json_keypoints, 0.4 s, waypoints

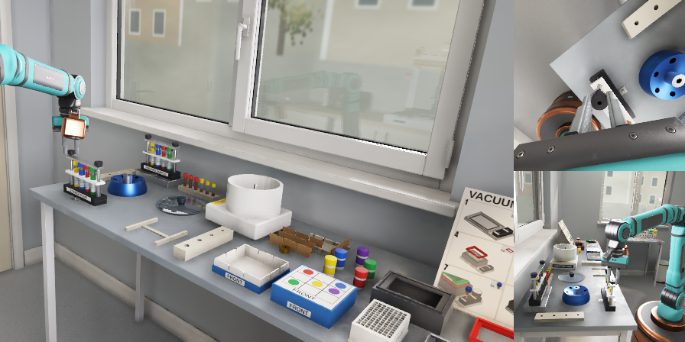R 670 251 151, 1 0 -100, 83 -56 1, 25. Camera -383 -913 533, 89 38 -26, 41 -90 10
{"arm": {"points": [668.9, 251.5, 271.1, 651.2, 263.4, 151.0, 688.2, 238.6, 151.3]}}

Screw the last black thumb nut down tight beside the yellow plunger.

{"arm": {"points": [669.1, 249.7, 269.2, 640.8, 255.6, 149.0, 699.0, 243.0, 149.4]}}
